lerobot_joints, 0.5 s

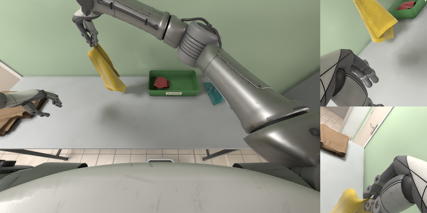R joints 92 4 -52 69 72 -65 11, 637 313 1168, 4 13 -99, 33 93 13, 0, tips 17 39 135, 27 54 136, 7 57 136, -11 51 132. L joints 10 130 -47 133 137 -5 -35, 386 515 987, 0 0 -100, -93 38 0, 42, tips 14 -22 134, 24 -80 135, 6 -80 135, -12 -80 132. Torso joints 739. Base. Head 0 57. Camera 125 4 1424, 54 0 -84, 0 -100 0
{"right_j1.pos": 92.3, "right_j2.pos": 3.8, "right_j3.pos": -51.9, "right_j4.pos": 69.2, "right_j5.pos": 72.4, "right_j6.pos": -64.5, "right_j7.pos": 10.8, "right_grip.pos": 0, "right_thumb_x.pos": 16.6, "right_thumb_y.pos": 39.1, "right_thumb_z.pos": 134.8, "right_index_x.pos": 27.2, "right_index_y.pos": 53.9, "right_index_z.pos": 135.7, "right_middle_x.pos": 6.6, "right_middle_y.pos": 56.7, "right_middle_z.pos": 136.0, "right_ring_x.pos": -11.1, "right_ring_y.pos": 51.5, "right_ring_z.pos": 131.7, "left_j1.pos": 9.8, "left_j2.pos": 130.3, "left_j3.pos": -46.7, "left_j4.pos": 132.7, "left_j5.pos": 136.8, "left_j6.pos": -4.7, "left_j7.pos": -34.9, "left_grip.pos": 40, "left_thumb_x.pos": 13.8, "left_thumb_y.pos": -21.8, "left_thumb_z.pos": 134.1, "left_index_x.pos": 24.5, "left_index_y.pos": -79.9, "left_index_z.pos": 135.2, "left_middle_x.pos": 6.5, "left_middle_y.pos": -79.8, "left_middle_z.pos": 135.2, "left_ring_x.pos": -11.6, "left_ring_y.pos": -80.4, "left_ring_z.pos": 131.7, "t1.pos": 739.0, "forward.pos": 0.0, "left.pos": 0.0, "turn_left.pos": 0.0, "pan.pos": 0.0, "tilt.pos": 57.2}

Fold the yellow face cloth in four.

{"right_j1.pos": 92.3, "right_j2.pos": 3.8, "right_j3.pos": -51.9, "right_j4.pos": 69.2, "right_j5.pos": 72.4, "right_j6.pos": -64.5, "right_j7.pos": 10.7, "right_grip.pos": 0, "right_thumb_x.pos": 19.6, "right_thumb_y.pos": 62.0, "right_thumb_z.pos": 125.9, "right_index_x.pos": 21.4, "right_index_y.pos": 40.8, "right_index_z.pos": 129.9, "right_middle_x.pos": 6.0, "right_middle_y.pos": 48.8, "right_middle_z.pos": 132.0, "right_ring_x.pos": -11.1, "right_ring_y.pos": 51.5, "right_ring_z.pos": 131.7, "left_j1.pos": 9.8, "left_j2.pos": 130.3, "left_j3.pos": -46.7, "left_j4.pos": 132.7, "left_j5.pos": 136.8, "left_j6.pos": -4.7, "left_j7.pos": -34.9, "left_grip.pos": 41, "left_thumb_x.pos": 13.7, "left_thumb_y.pos": -21.6, "left_thumb_z.pos": 134.1, "left_index_x.pos": 24.5, "left_index_y.pos": -80.3, "left_index_z.pos": 135.2, "left_middle_x.pos": 6.5, "left_middle_y.pos": -79.6, "left_middle_z.pos": 135.2, "left_ring_x.pos": -11.6, "left_ring_y.pos": -80.4, "left_ring_z.pos": 131.7, "t1.pos": 739.0, "forward.pos": 0.0, "left.pos": 0.0, "turn_left.pos": 0.0, "pan.pos": 0.1, "tilt.pos": 57.2}
